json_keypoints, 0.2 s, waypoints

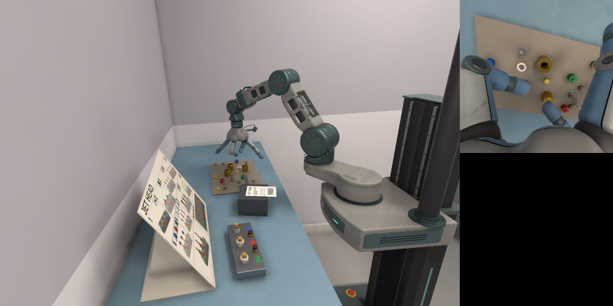R 445 -443 86, 0 1 -100, 49 87 1, 33, tips 0 -26 127, 124 0 138, 0 26 127, -124 0 138. Base. Camera 521 764 568, -2 -94 -35, -100 5 -6
{"arm": {"points": [445.1, -444.4, 206.5, 432.1, -466.4, 86.3, 457.8, -420.2, 86.7], "thumb": [0.0, -26.1, 127.5], "index": [123.7, 0.0, 137.9], "middle": [0.0, 25.8, 127.3], "ring": [-123.7, 0.0, 138.4]}, "base": [0.0, 0.0, 0.000]}

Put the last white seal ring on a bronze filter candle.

{"arm": {"points": [442.7, -473.6, 200.7, 430.7, -497.1, 80.7, 454.9, -450.0, 80.7], "thumb": [0.0, -26.8, 127.4], "index": [123.4, 0.0, 138.6], "middle": [0.0, 25.9, 127.3], "ring": [-123.2, 0.0, 138.5]}, "base": [0.1, 0.0, 0.000]}
